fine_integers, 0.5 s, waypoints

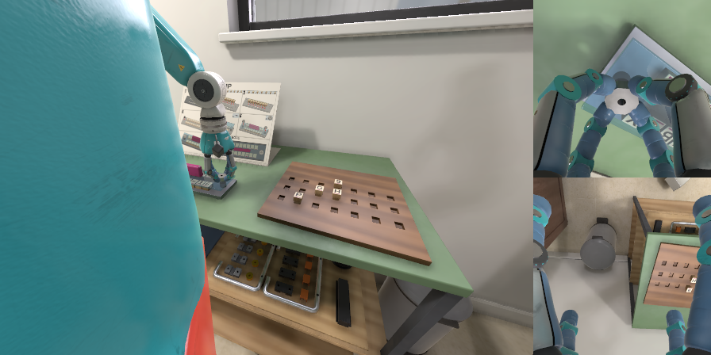R 450 -108 410, -1 0 -100, 0 100 0, 126, tips 0 -73 123, 72 0 123, 0 72 123, -72 0 123. L 228 509 49, 0 0 -100, -85 -52 0, 19, tips 0 16 122, 16 0 122, 0 -16 122, -16 0 123. Base. Head 60 30. Camera 122 78 290, 43 75 -50, 87 -50 0
45006,-10757,40987,-5,-31363,-16,12610,0,-7256,12322,7237,0,12328,0,7238,12328,-7238,0,12328,22788,50885,4928,-27415,15334,-44,1897,0,1600,12222,1638,0,12208,0,-1637,12246,-1601,0,12292,0,0,0,10457,5237

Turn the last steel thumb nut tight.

44981,-10768,40992,-4,-31366,-22,12610,0,-7253,12323,7235,0,12329,0,7235,12329,-7235,0,12329,22808,50829,5032,-19485,24551,-6,411,0,-444,10941,-1213,0,10287,0,1309,10264,1465,0,10080,4,11,-1,10454,5236
